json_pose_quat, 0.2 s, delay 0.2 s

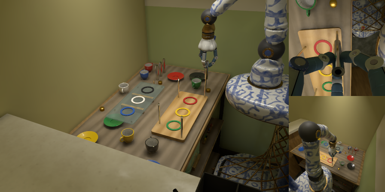R 348 8 236, -1 -2 -100, -83 56 0, 11, tips 0 -12 145, 13 7 146, -11 7 145. Base. Camera 36 1235 839, 42 -74 -53, -89 -46 -7
{"arm": {"position": [0.348, 0.008, 0.236], "rotation": [0.008, 0.470, -0.883, 0.007], "gripper": 0.011, "thumb": [0.000, -0.012, 0.145], "index": [0.013, 0.007, 0.146], "middle": [-0.011, 0.007, 0.145]}, "base": [0.000, 0.000, 0.000]}

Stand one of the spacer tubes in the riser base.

{"arm": {"position": [0.348, 0.008, 0.230], "gripper": 0.000, "thumb": [0.000, 0.005, 0.136], "index": [-0.010, -0.007, 0.130], "middle": [0.010, -0.002, 0.132]}}
